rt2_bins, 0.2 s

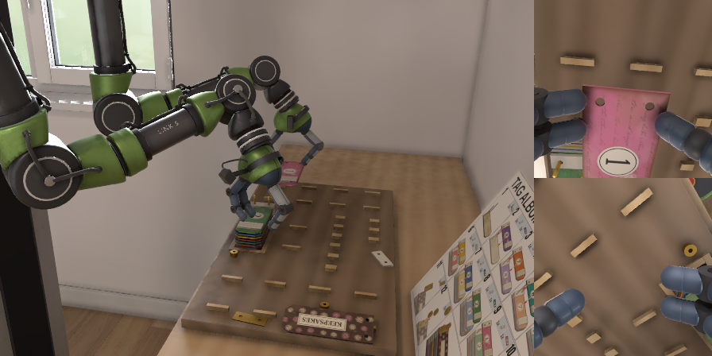R 442 43 131, 0 0 -100, -84 54 0, 50, tips 0 -35 131, 12 33 132, -12 33 132. L 447 389 125, 3 -1 -100, 100 1 3, 45, tips 0 30 129, 12 -32 131, -12 -32 132. Base. Camera 638 -836 583, -19 91 -37, 98 21 1

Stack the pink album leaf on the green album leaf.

0 128 128 128 128 128 128 152 128 128 128 128 128 128 128 128 128 112 84 128 126 127 128 194 128 128 128 128 128 128 128 128 128 128 128 128
